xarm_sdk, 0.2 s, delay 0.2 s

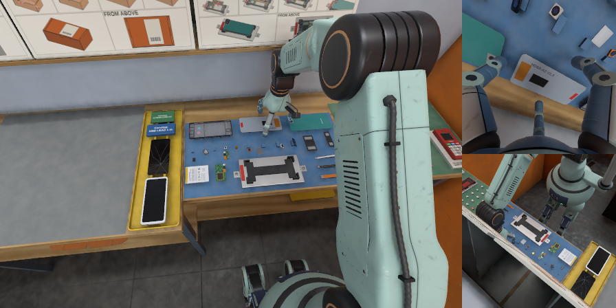R 561 -5 861, 1 0 -100, 2 100 0, 114, tips 0 -65 147, 56 32 147, -56 32 147. Base. Camera 42 203 1488, 53 -6 -85, -10 -99 0
arm.set_servo_cartesian([560.8, -5.4, 861.3, 179.8, 0.7, 179.1])
arm.set_gripper_position(681)
arm.move_thumb(0.0, -64.9, 146.8)
arm.move_index(56.2, 32.5, 146.6)
arm.move_middle(-56.3, 32.5, 146.6)
base.move(0.0, 0.0, 0.0)

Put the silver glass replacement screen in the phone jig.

arm.set_servo_cartesian([563.8, -4.3, 852.9, 180.3, 0.7, 178.6])
arm.set_gripper_position(685)
arm.move_thumb(0.0, -65.4, 146.8)
arm.move_index(56.5, 32.7, 146.6)
arm.move_middle(-56.5, 32.7, 146.6)
